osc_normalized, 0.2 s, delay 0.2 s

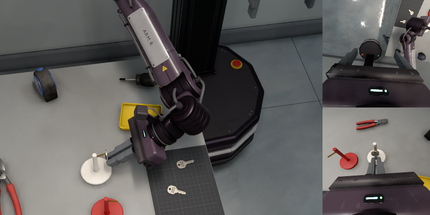R 585 -455 47, -3 -80 -60, -100 4 1, 5. L 504 -92 361, 0 0 -100, 0 -100 0, 110. Camera 1167 -551 1097, -54 19 -82, 26 96 4

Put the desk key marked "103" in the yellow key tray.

[-0.047, 0.046, -0.002, 0.160, -0.058, -0.059, 0.99, 0.000, 0.002, 0.000, 0.000, 0.000, 0.000, -1.00]
